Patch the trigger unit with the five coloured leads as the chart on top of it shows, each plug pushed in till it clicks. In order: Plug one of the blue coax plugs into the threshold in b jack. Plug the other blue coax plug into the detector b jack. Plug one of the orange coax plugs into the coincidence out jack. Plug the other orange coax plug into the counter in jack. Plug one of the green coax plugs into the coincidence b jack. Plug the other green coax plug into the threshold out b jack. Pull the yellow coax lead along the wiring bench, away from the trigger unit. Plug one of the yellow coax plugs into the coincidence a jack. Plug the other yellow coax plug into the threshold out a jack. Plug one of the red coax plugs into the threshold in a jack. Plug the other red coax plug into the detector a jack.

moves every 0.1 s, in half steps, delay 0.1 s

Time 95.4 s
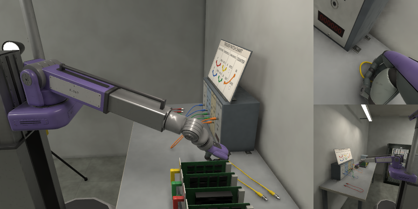C522 R555652448499599513600500510000t517543603i519556604m506537587r492531578l482532570e508596444

R403502503501488502500i500499500
R400502500501488502500i500499500
R401502497501488502500t500496501i500499500
R400502496500488500500t501500498i501495497m500499499r500500498l501500499
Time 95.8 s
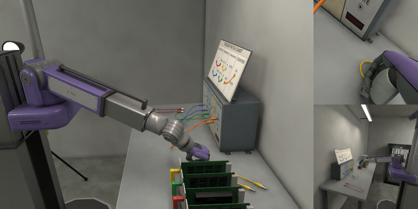C522 R536652449497599513598500518000t517544603i519557604m506537587r492531578l482532570e491596444

R402502495500488500500t501505496i502491495m500498496r500499496l502500497
R401502493501488502500t501509494i502489493m500498496r500499496l502499496
R402500490501488502500t501509494m500498496r500499496l502499496
R406502489501488502500t501509494m500498496r500499496l502499496
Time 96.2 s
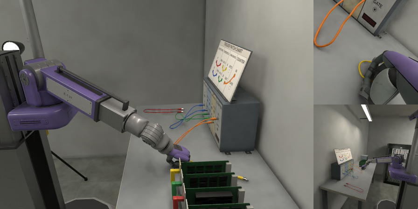C522 R516652447497599513597500525000t519543602i521555603m506535583r492530575l483531567e473595442

R404502485501488502500m500499496r500499496l501499496
R404502481501488502500m500499496r500499496l501499496
R406502475500488500500m500499496r500499496l501500497
R407502473500488500500m501499496r500499496l501500497
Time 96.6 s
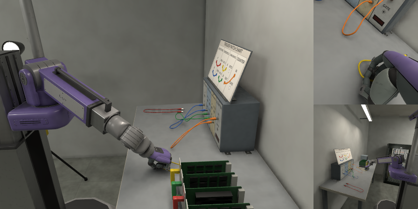C522 R497652444496599513594500533000t519543602i521555603m506533578r492529571l484530562e457595439

R417502471499490503500m501499496r500499496
R432502475499492503500m500499496r500499496l500501498
R447502479501494502500m500500496r500500496
R461502484501494502500l500501499
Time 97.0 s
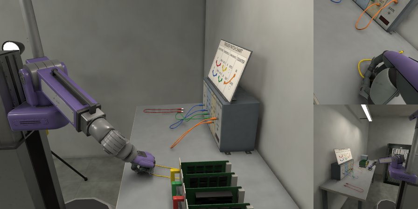C522 R482652438495599512592500539000t519543602i521555603m507532573r492528567l484530558e444594434

R476502489m500501498
R489502494r500501497
Rm500500499
R497502499
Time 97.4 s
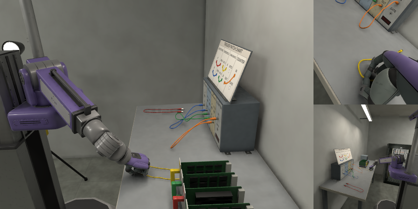C522 R478652437494599513591500541000t519543602i521555603m507533570r492529564l483531557e440594432

hold
R500500500
Rt500504497i500494496m500500504r499500502l500500502
Rt499495501i499502499m500502509r499501506l500500508
Rt498488502i498510502m499502513r499500509l499501512
Rt499487503i498512503m499502511r499502510
